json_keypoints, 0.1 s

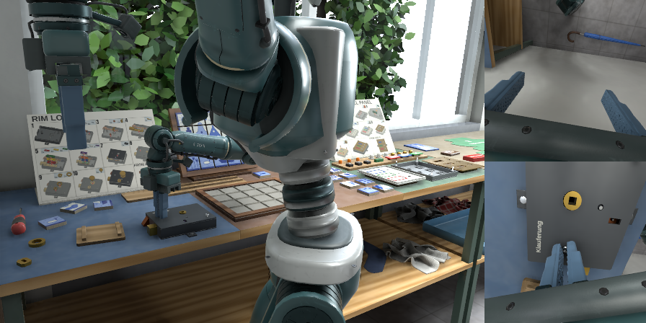R 375 -193 43, 1 -1 -100, -92 40 -1, 8. L 252 299 359, -1 -1 -100, -64 76 0, 110. Base. Camera -84 737 452, 24 -94 -25, -97 -25 2
{"right": {"points": [373.9, -192.2, 163.1, 387.3, -198.5, 43.2, 361.9, -187.4, 43.0]}, "left": {"points": [253.2, 300.3, 479.0, 210.2, 349.2, 359.1, 293.9, 249.7, 359.0]}, "base": [0.0, 0.0, 0.000]}

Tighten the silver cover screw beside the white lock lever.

{"right": {"points": [372.7, -191.9, 162.1, 381.9, -197.7, 42.2, 364.5, -187.8, 42.0]}, "left": {"points": [253.0, 300.2, 479.0, 210.0, 349.1, 359.1, 293.8, 249.6, 359.0]}, "base": [0.0, 0.1, 0.000]}
